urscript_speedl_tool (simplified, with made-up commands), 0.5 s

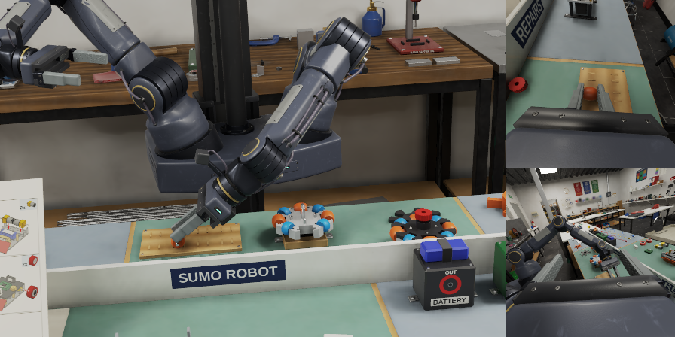R -350 378 1547, 96 7 -28, -29 10 -95, 110. L -184 676 1399, -78 62 -3, -3 0 100, 25. Base. Camera 717, -2 37 93, 100 5 0

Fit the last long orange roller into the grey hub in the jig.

right: speedl(in_tool([0.000, 0.000, 0.000, 0.00, 0.00, 0.00]), a=5)
right: rq_move(0)
left: speedl(in_tool([0.012, -0.007, -0.066, 0.23, -0.01, -0.18]), a=5)
left: rq_move(207)
set_base([0.000, 0.000, 0.000])
